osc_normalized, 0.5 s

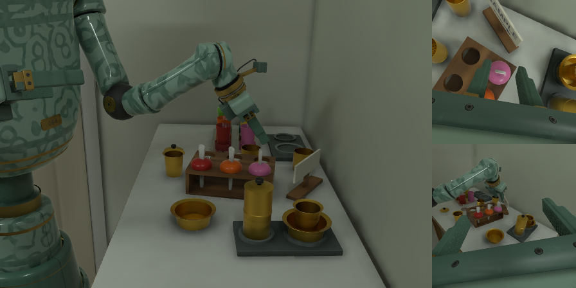R 352 -191 1168, 43 90 -7, 86 -38 35, 110. L 545 237 984, 46 31 -83, 55 -84 -1, 38. Base. Camera 825 -706 1326, -36 86 -35, 92 39 2

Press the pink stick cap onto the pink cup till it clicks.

[0.000, 0.000, 0.000, 0.000, 0.000, 0.000, -1.00, 0.002, -0.009, -0.034, 0.009, 0.006, -0.011, 0.30, 0.000, 0.000, 0.000]
